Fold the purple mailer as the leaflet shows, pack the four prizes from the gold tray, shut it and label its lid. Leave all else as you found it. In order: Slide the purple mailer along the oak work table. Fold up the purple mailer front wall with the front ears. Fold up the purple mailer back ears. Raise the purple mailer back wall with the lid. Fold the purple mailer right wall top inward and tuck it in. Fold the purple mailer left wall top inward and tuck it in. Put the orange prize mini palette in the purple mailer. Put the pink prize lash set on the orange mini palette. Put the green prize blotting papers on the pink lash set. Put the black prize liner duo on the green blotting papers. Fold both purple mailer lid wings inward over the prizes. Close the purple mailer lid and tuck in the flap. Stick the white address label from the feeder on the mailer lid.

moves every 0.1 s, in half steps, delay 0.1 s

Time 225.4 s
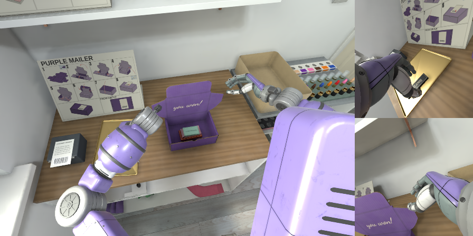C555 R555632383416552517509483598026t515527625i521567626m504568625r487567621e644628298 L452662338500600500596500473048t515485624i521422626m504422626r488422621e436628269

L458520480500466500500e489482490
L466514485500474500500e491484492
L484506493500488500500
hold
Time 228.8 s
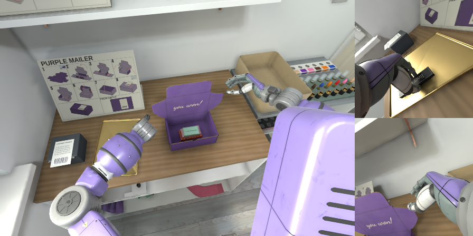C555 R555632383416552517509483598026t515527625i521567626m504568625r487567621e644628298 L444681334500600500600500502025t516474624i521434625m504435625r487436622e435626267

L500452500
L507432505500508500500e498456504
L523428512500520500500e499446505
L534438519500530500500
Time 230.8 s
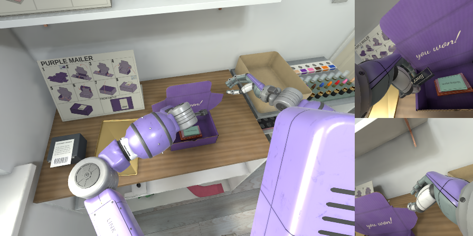C555 R555632383416552517509483598026t515527625i521567626m504568625r487567621e644629298 L499656353500600499544499410025t515475625i521434625m504435625r487436622e452612285

L588510520502538499500
L569532515500530500500
L537566508500516500500
L511576503
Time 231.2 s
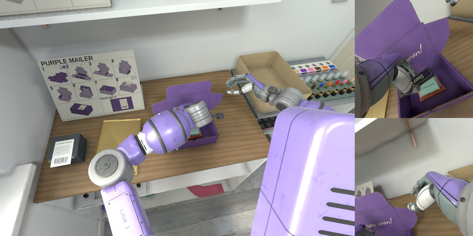C555 R555632383416552517509483598026t515527625i521567626m504568625r487567621e644629298 L516661357499600499521500402025t515475625i521434625m504435625r487436622e459617289

L500564500t497487497r501503499
L500538500
L500518500
hold
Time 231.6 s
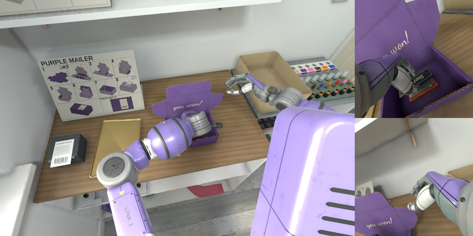C555 R555632383416552517509483598026t515527625i521567626m504568625r487567621e644629298 L516673357500600500520500402025t515475625i521434625m504435625r488436622e459623289

L500500500
hold
Rt500497500i500502500m500502500r500503500 Lt499493499i500502500m500502500r500501500
R497502499 Lt501500500i500501500m500501500r500501500
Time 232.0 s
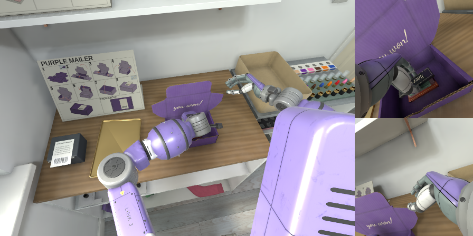C555 R555632383416552517509483598026t515527625i521567626m504568625r487568621e644629298 L516673357500600500520500402025t514475625i521434625m504435625r488436622e459623289

R496504498 L500484500t500501500i500499500m500499500r500499500e497484499
R495504499 L497454499t500501500i500498500m500498500r500498500e496470500
L484432493503498494500t499501500i500497500m500497500r500497500e478468490
R496502500 L464430482509496483500t499502500i500497500m500497500r500497500e442478464
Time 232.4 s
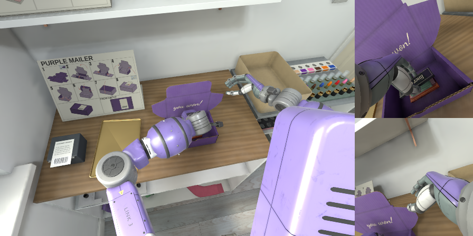C555 R554633383416552517509483598031t515524625i521569626m504569625r487570622e644629298 L516668357500600500520500402029t515477625i521433625m504433626r488435622e459619289

R495502499 L443434473514496476500t500503500i500496500m500495500r500493500
R494504497 L433448468515496470500
R497504499 L430462467516494468500t501501499
R498502501 L429468470517494469500
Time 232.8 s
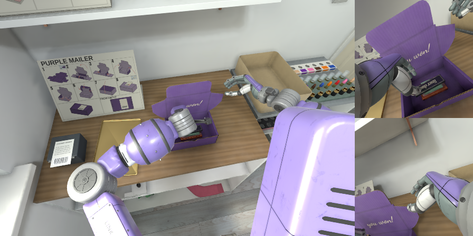C555 R553633383416552517509483598031t515524625i521569626m504569625r487570622e643629299 L504653351519598511524506403036t515480625i521428625m504428626r487427622e439618273

L429470474515494470500
L425472479514494469500e438506406
L423476487516494468500e448504407
L420478493517494469500t500499500
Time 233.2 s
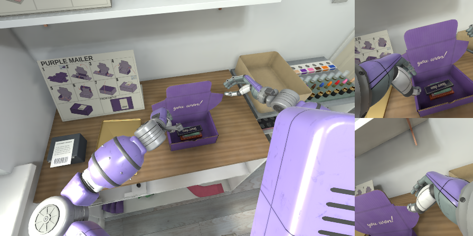C555 R553634383416552517509483598031t515524625i521569626m504569625r487570622e643630299 L491647347537590522530511405036t515479624i521428625m504428626r487427622e429620259

L419480496515494470500
L417480497516494468500
L422478501517494469500
L427478510517492469500
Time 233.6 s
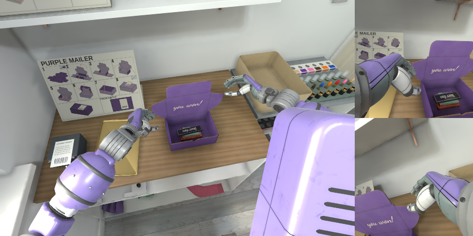C555 R553634383416552517509483598031t515524625i521569626m504569625r487570622e643630299 L472641346557573536538515409036t515479624i521428625m504428626r487427622e421622238

L450474534516494472500
L481470562514494476500e509504536
L510474580510496481500
L537488580506496487500
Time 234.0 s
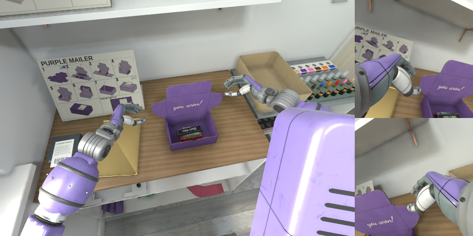C555 R553633383416552517509483598031t515524625i521569626m504569625r487570622e643630299 L464636354568558545545517412036t515479624i521428625m504428626r487427622e421622239

L539498558505498493500
L523500528
hold
hold
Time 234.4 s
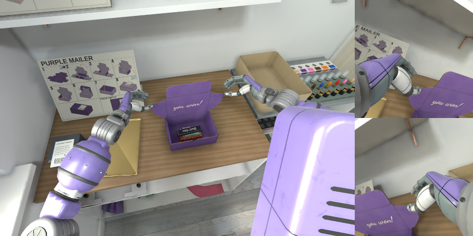C555 R553634383416552517509483598031t515524625i521569626m504569625r487570622e643629299 L470634366571552548547517413036t515478624i521428625m504428626r487427622e425625251

hold
R476516495t500507500i500493500m500495500r500495500 L523514503500498500500t500496500i500505500m500506499r500506500
R454530492 L543530507500496500500
R451532491i500492499m500495500r500495500 L546532508500496500500t500496500i500505500m500506500r500506500
